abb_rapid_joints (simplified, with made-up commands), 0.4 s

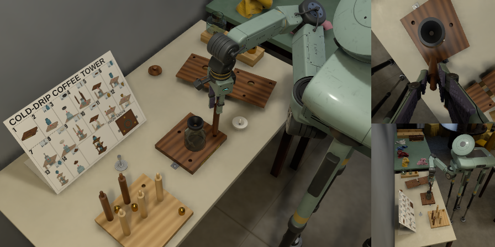R joints 62 102 -66 139 -63 96 21, 503 56 188, 0 0 -100, 87 -49 0, 20. Torso joints 611. Base. Camera 41 770 1156, 40 -48 -78, -76 -65 0
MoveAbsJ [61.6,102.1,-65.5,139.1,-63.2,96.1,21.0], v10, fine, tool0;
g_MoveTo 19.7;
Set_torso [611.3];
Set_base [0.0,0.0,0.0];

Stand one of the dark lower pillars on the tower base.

MoveAbsJ [61.7,101.6,-66.7,139.7,-64.4,95.5,21.1], v20, fine, tool0;
g_MoveTo 9.7;
Set_base [0.1,0.0,0.0];
